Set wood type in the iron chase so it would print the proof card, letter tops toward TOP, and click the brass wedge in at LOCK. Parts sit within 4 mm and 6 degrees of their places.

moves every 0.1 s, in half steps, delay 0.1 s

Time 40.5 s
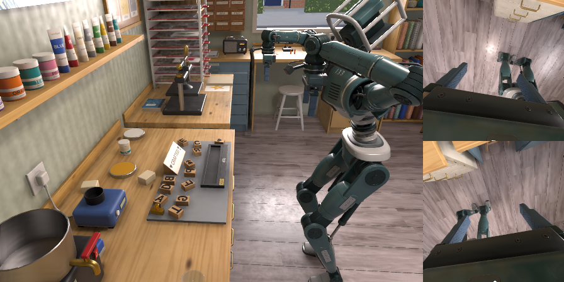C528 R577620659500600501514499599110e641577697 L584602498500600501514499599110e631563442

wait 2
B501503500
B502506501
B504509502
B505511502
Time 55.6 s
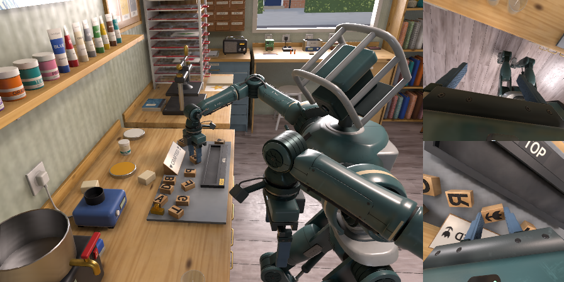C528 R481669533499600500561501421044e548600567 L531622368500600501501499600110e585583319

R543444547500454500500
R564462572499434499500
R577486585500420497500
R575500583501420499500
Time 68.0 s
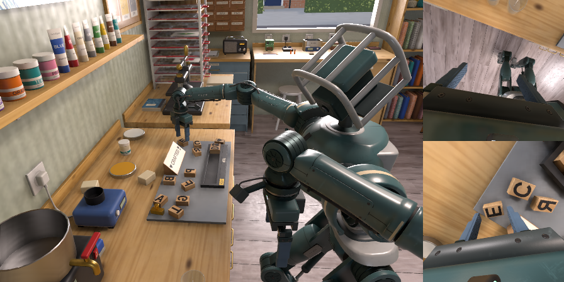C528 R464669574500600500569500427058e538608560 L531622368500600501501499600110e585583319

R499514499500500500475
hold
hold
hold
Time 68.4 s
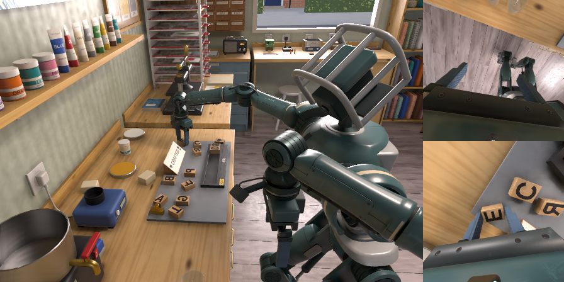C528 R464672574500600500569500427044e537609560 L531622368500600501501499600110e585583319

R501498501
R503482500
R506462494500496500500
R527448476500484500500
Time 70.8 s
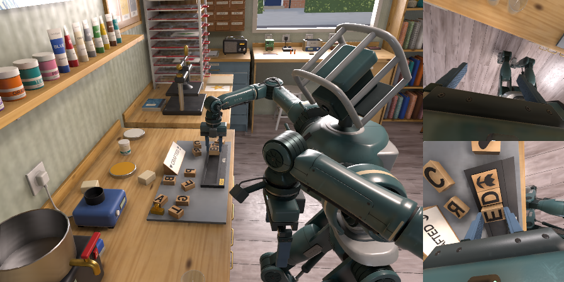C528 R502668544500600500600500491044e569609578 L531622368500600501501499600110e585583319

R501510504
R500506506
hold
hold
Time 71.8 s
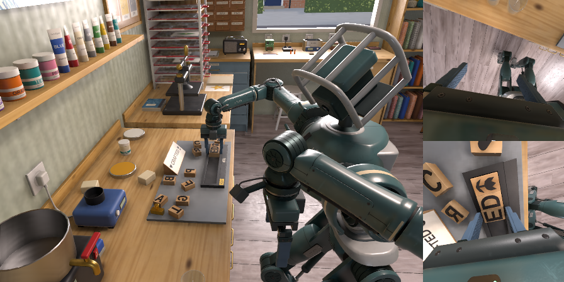C528 R502670545500600500600500491058e569609578 L531622368500600501501499600110e585583319

R500496500
R499480496
R495464486501502501500
R484464454501508501500
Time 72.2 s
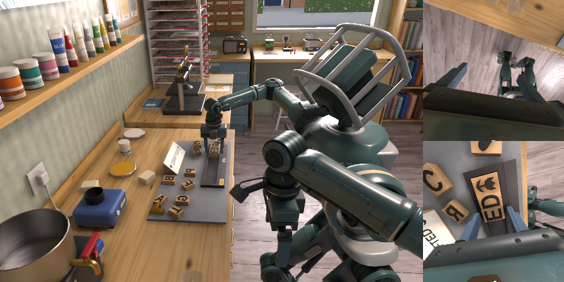C528 R501668544500600500600500490058e569608578 L531622368500600501501499600110e585583319

R471474422500512500500e444464477
R461486393499516499500e416458459
R455494379500520500500e406456446
R454500372500522500500
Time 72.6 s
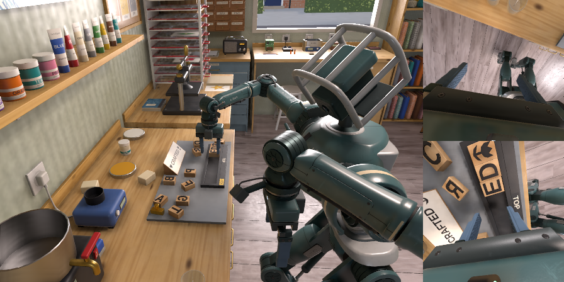C528 R495663526500600500598500481058e552600569 L531622368500600501501499600110e585583319

R454500372500520500500
R451500372499520501500
R451500372499520501500e415480407
R454500372499520501500e422484400
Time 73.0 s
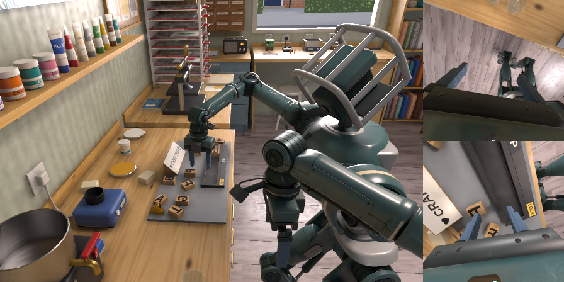C528 R485663499500600501594500466058e532595551 L531622368500600500501500600110e585583319

R454500372499520501500e429492393
R451500372499522501500e438500387
R452500373499522501500e447506382
R456498383499518501500e459510386
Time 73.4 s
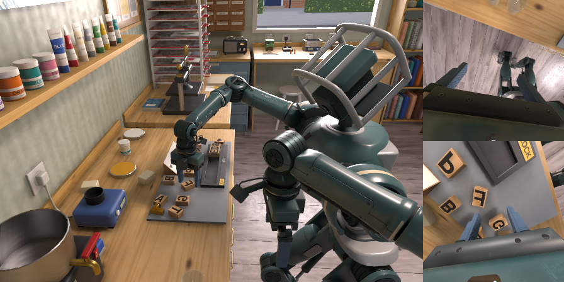C528 R475663471500600500587500451058e519594527 L531622368500600500501500600110e585583319

R462500398499516501500
R473506435499510501500
R486510469500506500500
hold
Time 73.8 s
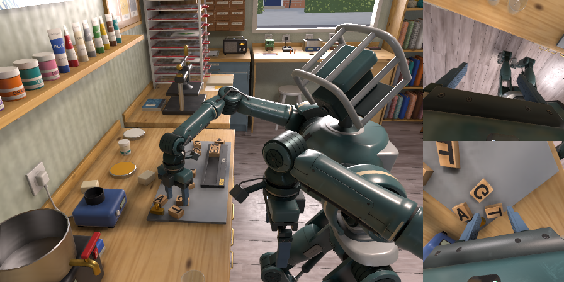C528 R469664452500600500582500443058e515597511 L531622368500600501501499600110e585583319

R497502500
R499500501
hold
hold
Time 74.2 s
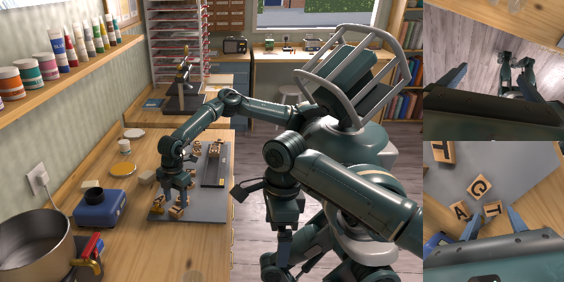C528 R469665452500600500582500442058e514598510 L531622368500600501501499600110e585583319

hold
R500512500
R500524500500498503500
R500534500
R499536501500500500500
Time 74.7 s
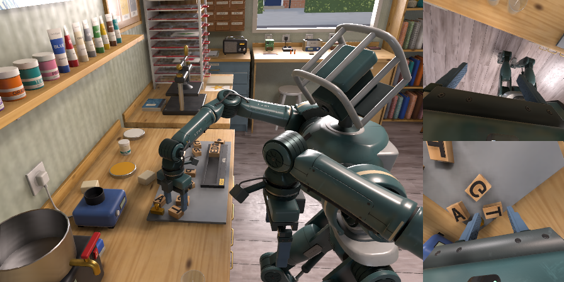C528 R469669452499600500582501443058e514599511 L531622368500600501501499600110e585583319

R499528501
R499514499500500500475
hold
hold
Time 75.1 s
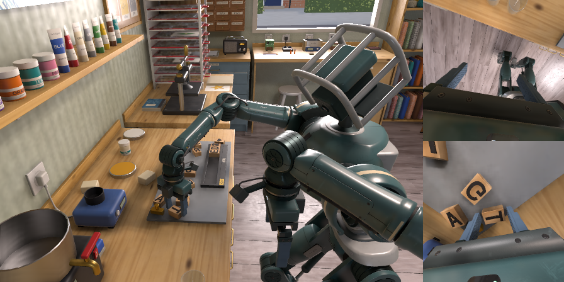C528 R469673451500600500582500443047e514602510 L531622368500600501501499600110e585583319

hold
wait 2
R501498501
R500480503
R500460506
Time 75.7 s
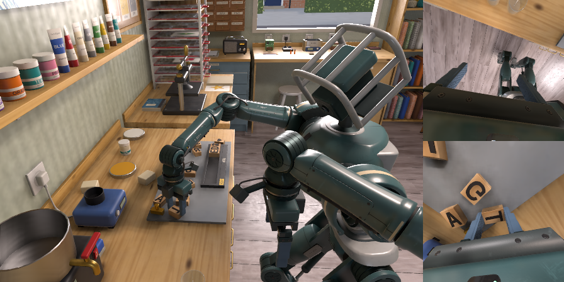C528 R469672452500600500582500443044e514601511 L531622368500600501501499600110e585583319

R510446524500496500500
R522444551500490500500
R534462584500484500500
R544486611501480499500e538480608
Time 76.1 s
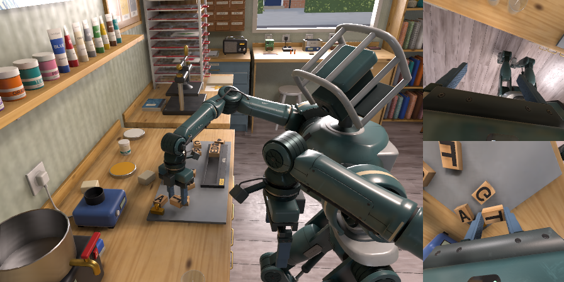C528 R471661459499600500585501447044e518594522 L531622368500600501501499600110e585583319

R548500624500478497500e549490617
R548502624500478497500e558498614
R549502625501478499500e566504608
R550502624501478499500e575510603
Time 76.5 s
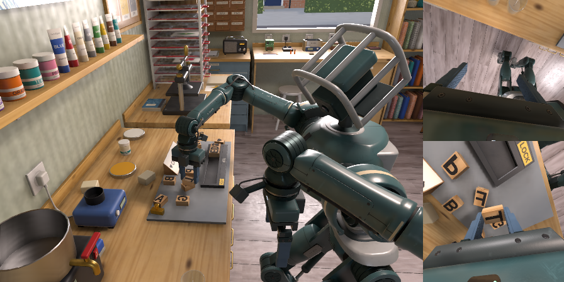C528 R481661485499600500592501461044e530593547 L531622368500600501501499600110e585583319

R549502625501478499500e582516596
R549502625501478499500e588522588
R549500625500478500500e595528581
R548502624501480499500
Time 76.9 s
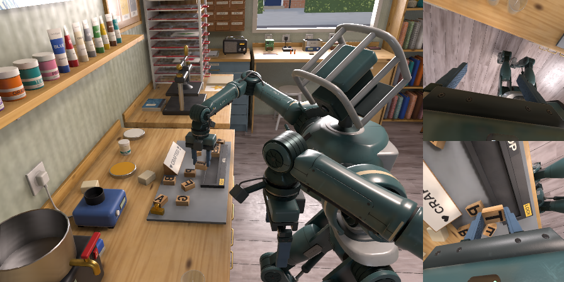C528 R492661512499600500597501477044e549598567 L531622368500600501501499600110e585583319

R544502614501480499500
R537504595501482499500
R525510563
R509514530501496499500
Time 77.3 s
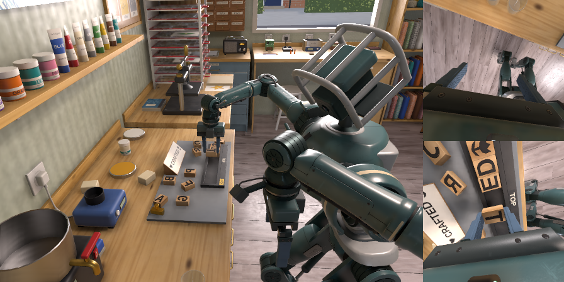C528 R500661535499600500600501490044e565605576 L531622368500600501501499600110e585583319

R503510509
hold
hold
hold
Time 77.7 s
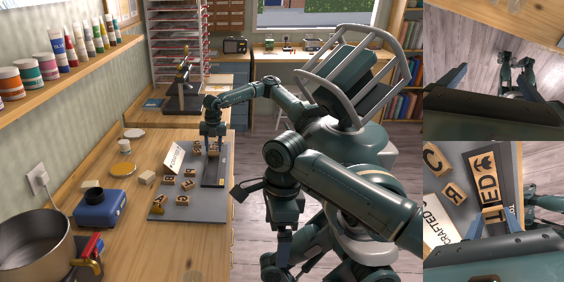C528 R501663537500600500600500491044e565606576 L531622368500600501501499600110e585583319

hold
R500510503
R500520506500502500500
R501526504
R500526503
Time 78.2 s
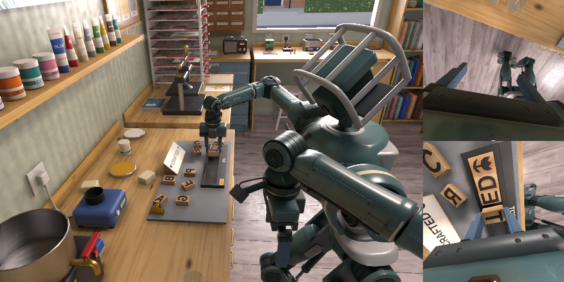C528 R501666537500600500600500490044e566607576 L531622368500600501501499600110e585583319

R500522503
R500516503
R500510503
R500506503
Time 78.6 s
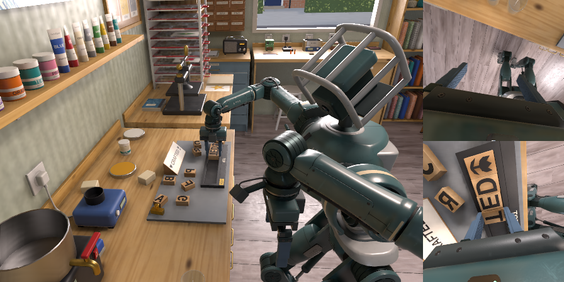C528 R501670538500600500600500490044e566608576 L531622368500600501501499600110e585583319

hold
hold
R500500500500500500514
hold
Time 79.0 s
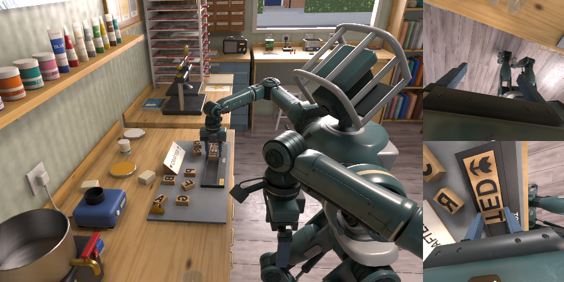C528 R501671538500600500600500490044e566608577 L531622368500600501501499600110e585583319

hold
hold
R500496500
R500482500
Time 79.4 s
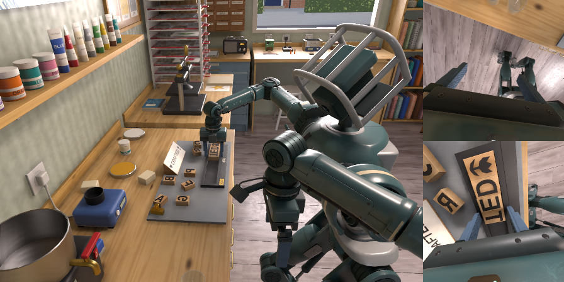C528 R501670538500600500600500490058e566608577 L531622368500600501501499600110e585583319

R497468497499498501500
R490466481500492500500
R481470463500486500500e468472484
R466482433500474500500
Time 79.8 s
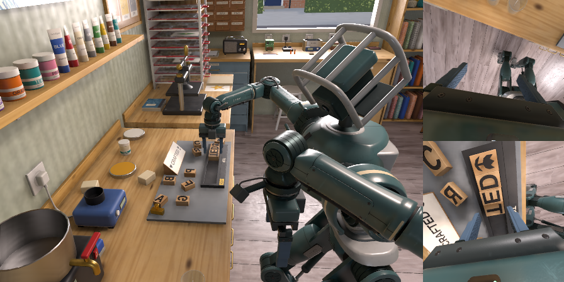C528 R499664534500600500600500496058e563605575 L531622368500600501501499600110e585583319

R452492407501462501500
R444500393501456501500
R442500389500454500500
R442498389500454500500e409478424
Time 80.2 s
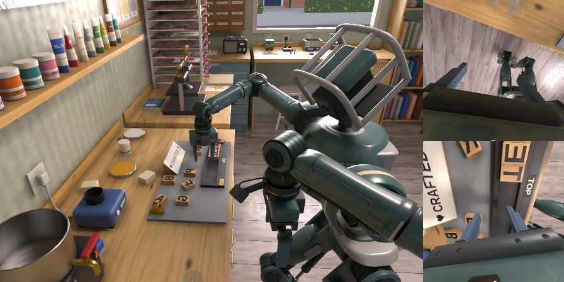C528 R488663513500600500596500527058e544599563 L531622368500600501501499600110e585583319

R444498390499456501500e418482418
R449500399499460501500
R457502416500466500500
R474506447499478501500
